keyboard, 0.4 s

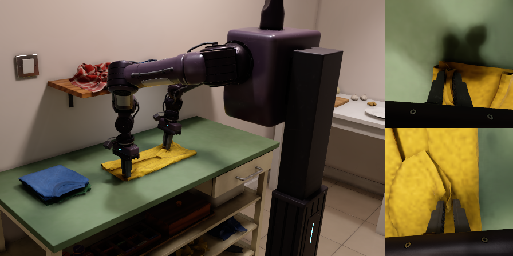R -93 681 1681, -14 99 -6, -73 -6 68, 13. L -232 686 1391, 2 100 -2, -73 3 68, 14. Base. Camera 1492, 1 33 94, 100 -4 0

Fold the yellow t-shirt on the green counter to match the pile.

R> a1 f2 w1 j1 z7 L> a1 f3 w1 i1 j1 z6
